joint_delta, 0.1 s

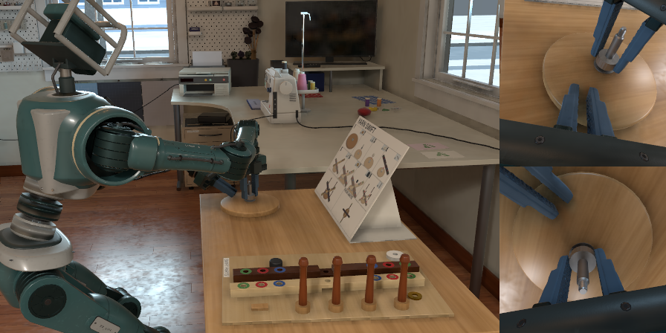R joints 74 9 -74 61 -111 94 -43, 556 -41 47, 0 -1 -100, 100 6 0, 32. L joints 29 27 -38 99 -125 47 -18, 538 34 35, 51 -70 -51, -80 -59 1, 12. Torso joints 264. Base. Camera -391 -1362 625, 56 78 -29, 81 -59 -1

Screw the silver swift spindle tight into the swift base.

R489498518503479508774470 L500499497496498503500501 B500500500
